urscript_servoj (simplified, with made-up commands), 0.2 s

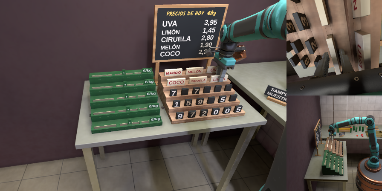R joints -9 10 101 0 69 74, 732 104 73, 0 0 -100, 91 42 0, 26. Camera -169 280 526, 80 20 -57, 25 -97 2
servoj([-0.1533, 0.1753, 1.7654, 0.0018, 1.1979, 1.2890])
rq_move(194)

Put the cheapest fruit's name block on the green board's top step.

servoj([-0.1543, 0.1758, 1.7652, 0.0016, 1.1986, 1.2901])
rq_move(254)
